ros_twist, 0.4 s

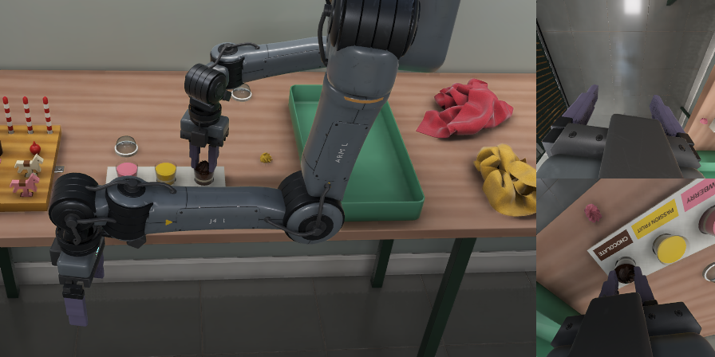R 312 -141 78, 0 0 -100, 99 -17 0, 30. L 438 336 160, 0 0 -100, 0 -100 0, 94. Base. Camera 135 1137 1132, 2 -76 -64, -99 -8 7

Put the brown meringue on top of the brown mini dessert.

right_twist: {linear: {x: -0.004, y: -0.003, z: 0.030}, angular: {x: 0.00, y: 0.00, z: 0.00}}
right_gripper: {position: 0.040}
left_twist: {linear: {x: 0.000, y: 0.000, z: 0.000}, angular: {x: 0.00, y: 0.00, z: 0.00}}
left_gripper: {position: 0.094}
cmd_vel: {linear: {x: 0.000, y: 0.000}, angular: {z: 0.000}}
